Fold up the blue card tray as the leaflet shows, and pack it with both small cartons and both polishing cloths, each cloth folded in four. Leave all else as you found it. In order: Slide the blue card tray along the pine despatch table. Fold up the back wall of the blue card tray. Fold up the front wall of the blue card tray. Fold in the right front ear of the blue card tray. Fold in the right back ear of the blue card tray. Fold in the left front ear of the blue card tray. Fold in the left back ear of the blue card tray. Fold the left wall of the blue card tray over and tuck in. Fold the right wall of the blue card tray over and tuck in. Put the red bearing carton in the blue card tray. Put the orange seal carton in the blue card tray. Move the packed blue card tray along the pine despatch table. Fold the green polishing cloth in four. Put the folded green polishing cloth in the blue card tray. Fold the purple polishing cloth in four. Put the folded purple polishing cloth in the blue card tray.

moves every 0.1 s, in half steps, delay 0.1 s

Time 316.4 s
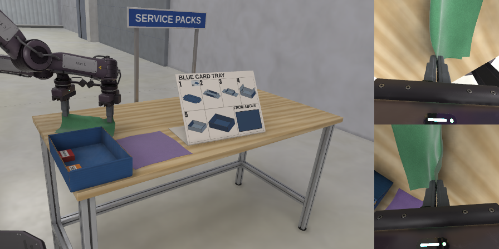C522 R423622548500600500517500599002e382546476 L373622557500600501483501401002e287564541

Re495538507 Le503538524
Re497538508 Le503538524
Re496538509 Le505538523
Re494536513 Le507536522
Re494532513 Le508532520
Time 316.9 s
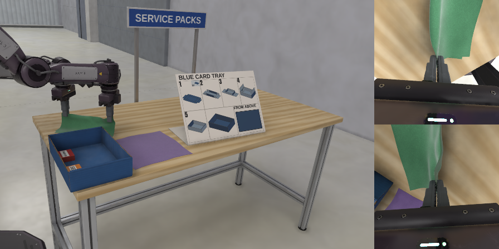C522 R423622548500600500517500599002e380556477 L373622557500600501483501401002e286572547

Re495526511 Le508526516
R497500498e499518509 L498500499e507520510
Re501512506 Le508516506
L498500499
hold
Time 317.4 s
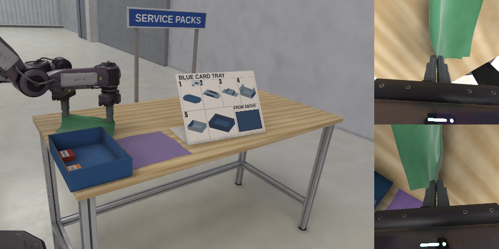C522 R423622548500600500517500599002e377563479 L373622557500600501483501401002e287579551

hold
R500500497
hold
hold
hold
R498504506 L500506507
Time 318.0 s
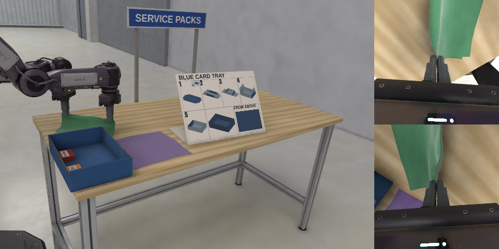C522 R423622548500600500517500599002e377563480 L373622557500600501483501401002e287579551

R500510514 L500512514
R503514520 L502514518
R503516520 L504516522
R504514522 L503516524
R503514524 L503516524
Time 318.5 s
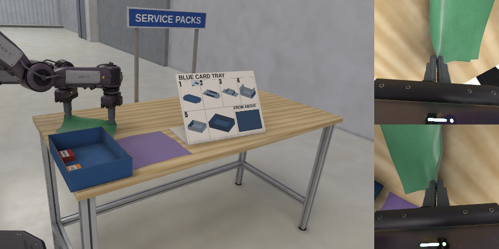C522 R424626553499600499517501599002e381560481 L373626562500600500483500401002e288579549

R503514524 L503516524
R501514523 L503514524
R501512520 L502514521
R500510517 L503510517
R501504508 L501504508500500500500
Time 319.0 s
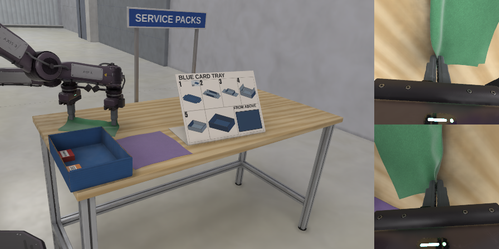C522 R425631560500600499517501599002e385552488 L375631569500600500483500401002e290580546

L499500502
hold
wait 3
R498498496
L501500498
hold
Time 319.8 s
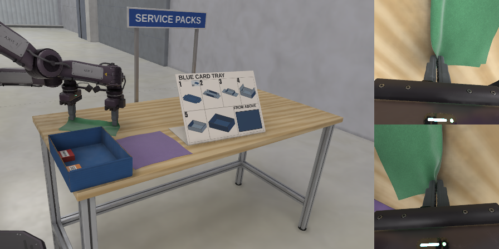C522 R425631561500600500517500599002e385552488 L375631570500600500483500401002e291580546

hold
hold
R494502501 L495504504
R492506504 L493508507
R494506505 L494506505
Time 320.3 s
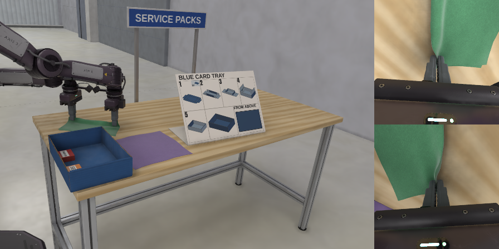C522 R425632561500600500517500599002e385551489 L374632571500600500483500401002e290580546

R495504504500500500518 L497504505500502500518
R496504502 L498502503
hold
hold
hold
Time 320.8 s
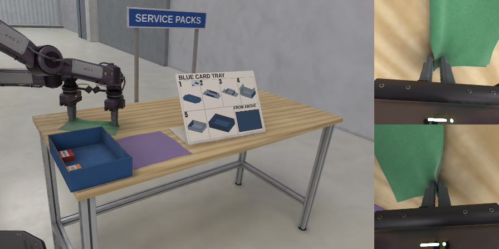C522 R424633563499600499517501599019e385549490 L374633572499600500482500402020e290580545

L498498499
R498496496503500500500
R499496502507500497500 L499500504506498499500
R499498509511502498500 L502500511511500498500
R499500512514500498500 L501500516514500498500
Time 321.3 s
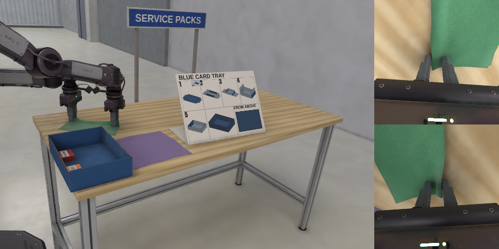C522 R425633563500600503517497598020e385551489 L374633573500600503483503402020e290580546

R501498513514500498500 L501498516514500498500
R501498513514500498500 L502498514512500496500
R501496513514500498500 L501498513512500496500
R499496512511500498500 L501498513512500496500
R501496513508500499500 L502496514511500498500
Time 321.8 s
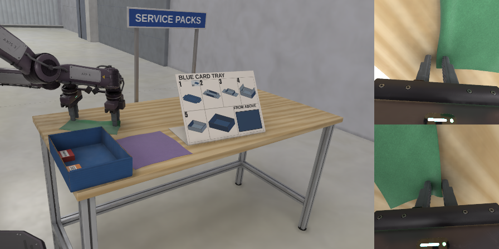C522 R425633568502599516517484597020e384555485 L375633577503599516483516403020e288579551

R502494511508500499500 L502494511507500500500
R500490510 L500492510504500501500
R499486502503500500500 L499486504
R500480497 L498482499501500498500
L498488496
